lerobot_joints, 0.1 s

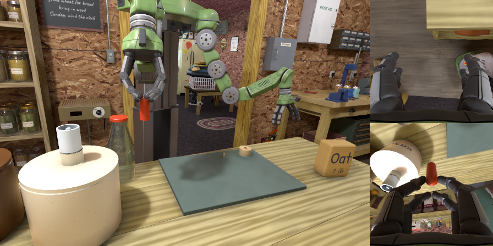R joints 37 5 85 46 111 159 20, 488 -496 301, 26 -18 -95, 58 82 0, 20, tips 19 -17 147, 18 19 147, -18 9 144, -18 -9 143. L joints 34 25 -3 101 128 146 159, 502 444 69, 21 1 -98, -37 -93 -9, 126, tips 18 74 147, 18 -74 147, -18 -74 147, -18 74 147. Torso joints 811. Base. Camera 900 -769 396, -67 67 -31, 70 71 4
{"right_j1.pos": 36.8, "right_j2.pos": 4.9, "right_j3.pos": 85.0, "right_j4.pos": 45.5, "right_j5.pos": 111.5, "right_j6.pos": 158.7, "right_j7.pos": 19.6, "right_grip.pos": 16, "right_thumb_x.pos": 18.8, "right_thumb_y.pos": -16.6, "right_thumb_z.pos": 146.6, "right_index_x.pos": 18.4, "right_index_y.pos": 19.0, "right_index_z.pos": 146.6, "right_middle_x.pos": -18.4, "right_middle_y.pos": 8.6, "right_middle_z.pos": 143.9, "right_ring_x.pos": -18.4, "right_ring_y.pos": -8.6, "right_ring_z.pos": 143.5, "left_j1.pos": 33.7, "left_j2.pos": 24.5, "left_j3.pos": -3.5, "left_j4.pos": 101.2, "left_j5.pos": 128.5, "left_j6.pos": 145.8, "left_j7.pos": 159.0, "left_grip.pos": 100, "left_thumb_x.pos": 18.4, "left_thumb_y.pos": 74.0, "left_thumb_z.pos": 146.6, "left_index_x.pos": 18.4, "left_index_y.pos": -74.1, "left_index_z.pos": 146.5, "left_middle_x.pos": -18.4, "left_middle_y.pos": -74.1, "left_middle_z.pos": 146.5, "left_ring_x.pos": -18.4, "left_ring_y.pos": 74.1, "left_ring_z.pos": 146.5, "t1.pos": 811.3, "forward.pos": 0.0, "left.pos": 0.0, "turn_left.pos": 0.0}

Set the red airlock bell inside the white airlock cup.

{"right_j1.pos": 41.6, "right_j2.pos": 14.0, "right_j3.pos": 82.9, "right_j4.pos": 37.6, "right_j5.pos": 114.3, "right_j6.pos": 154.9, "right_j7.pos": 24.4, "right_grip.pos": 4, "right_thumb_x.pos": 18.8, "right_thumb_y.pos": -13.6, "right_thumb_z.pos": 145.6, "right_index_x.pos": 18.4, "right_index_y.pos": 15.0, "right_index_z.pos": 145.6, "right_middle_x.pos": -18.4, "right_middle_y.pos": 12.8, "right_middle_z.pos": 145.5, "right_ring_x.pos": -18.4, "right_ring_y.pos": -13.6, "right_ring_z.pos": 145.5, "left_j1.pos": 33.7, "left_j2.pos": 24.7, "left_j3.pos": -3.7, "left_j4.pos": 101.5, "left_j5.pos": 128.0, "left_j6.pos": 146.3, "left_j7.pos": 158.6, "left_grip.pos": 100, "left_thumb_x.pos": 18.4, "left_thumb_y.pos": 74.0, "left_thumb_z.pos": 146.6, "left_index_x.pos": 18.4, "left_index_y.pos": -74.1, "left_index_z.pos": 146.5, "left_middle_x.pos": -18.4, "left_middle_y.pos": -74.1, "left_middle_z.pos": 146.5, "left_ring_x.pos": -18.4, "left_ring_y.pos": 74.1, "left_ring_z.pos": 146.5, "t1.pos": 809.8, "forward.pos": 0.1, "left.pos": 0.1, "turn_left.pos": 0.0}
